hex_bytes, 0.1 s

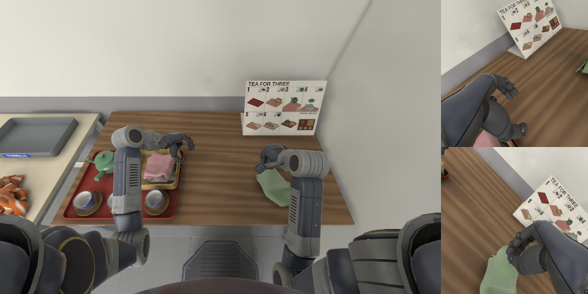R 172 551 306, 0 100 0, -17 0 98, 0, tips 16 44 122, 23 51 123, 5 57 124, -10 43 56, -22 42 51. L -139 565 365, 32 93 -15, -43 0 -90, 54, tips 15 -12 124, 24 -81 125, 6 -81 125, -10 -40 66, -21 -39 60. Base. Head 0 54. Camera 766, 0 81 58, 100 0 0

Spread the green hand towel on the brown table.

84182B7C87F77F17E7FFF8008008008008008008008008008008008008008008008117FD80982B84B7C66F3800800800800800800800800800800800800800800800800800800800800
